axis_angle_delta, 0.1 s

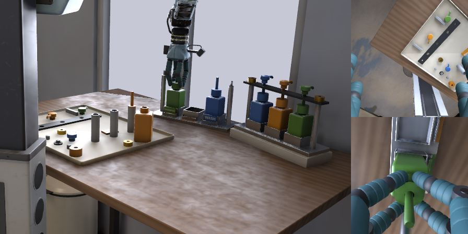R 581 -344 123, -1 1 -100, -96 28 1, 4, tips 20 -9 129, 19 11 130, -19 11 130, -19 -11 130. L 472 145 453, 0 0 -100, 0 -100 0, 112, tips 19 66 131, 19 -66 131, -19 -66 131, -19 66 131. Base. Camera -1075 -464 478, 96 7 -28, 9 -99 6

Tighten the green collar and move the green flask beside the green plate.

right position: 0.0 0.0 0.0; rotation: -0.47 -0.72 0.51 0.1; gripper: 6.0; thumb: -0.1 -3.2 0.1; index: 0.0 3.0 0.1; middle: 0.0 3.0 0.1; ring: 0.0 -3.0 0.1
left position: 0.0 0.0 0.0
base: 0.0 0.0 0.0
